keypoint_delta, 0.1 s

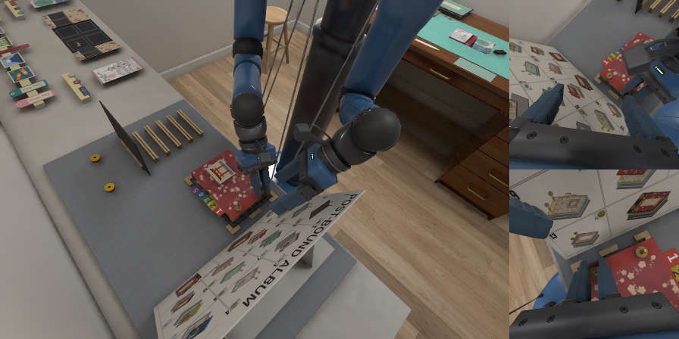R 68 591 343, 23 87 -44, -89 0 -47, 16. L 94 472 271, -63 76 -14, 18 32 93, 94. Base. Camera 670, 7 82 57, 100 -8 0

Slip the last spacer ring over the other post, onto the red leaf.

R500503500493501496507501504 L500500500 B500500500
